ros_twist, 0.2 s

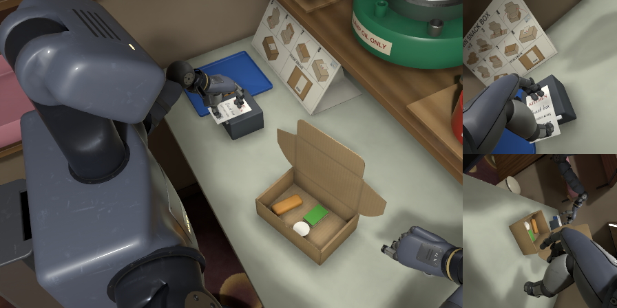R 523 -130 177, 24 36 -90, -66 74 12, 47, tips 15 5 124, 15 89 125, 6 44 74, -10 41 66, -22 39 60. L 359 496 111, 5 4 -100, -98 -20 -6, 53, tips 15 -13 124, 23 -81 125, 6 -81 126, -10 -40 66, -21 -39 59. Base. Camera 124 -419 1064, 15 61 -78, 93 -35 -10

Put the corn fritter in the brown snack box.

right_twist: {linear: {x: 0.000, y: 0.000, z: 0.000}, angular: {x: 0.00, y: 0.00, z: 0.00}}
right_gripper: {position: 0.046}
right_thumb: {thumb_x: 0.000, thumb_y: 0.000, thumb_z: 0.000}
right_index: {index_x: 0.000, index_y: 0.000, index_z: 0.000}
right_middle: {middle_x: 0.000, middle_y: 0.000, middle_z: 0.000}
right_ring: {ring_x: 0.000, ring_y: 0.000, ring_z: 0.000}
right_little: {little_x: 0.000, little_y: 0.000, little_z: 0.000}
left_twist: {linear: {x: 0.036, y: 0.192, z: -0.014}, angular: {x: -0.14, y: 0.00, z: 0.69}}
left_gripper: {position: 0.053}
left_thumb: {thumb_x: 0.000, thumb_y: 0.000, thumb_z: 0.000}
left_index: {index_x: 0.000, index_y: 0.000, index_z: 0.000}
left_middle: {middle_x: 0.000, middle_y: 0.000, middle_z: 0.000}
left_ring: {ring_x: 0.000, ring_y: 0.000, ring_z: 0.000}
left_little: {little_x: 0.000, little_y: 0.000, little_z: 0.000}
cmd_vel: {linear: {x: 0.000, y: 0.000}, angular: {z: 0.00}}
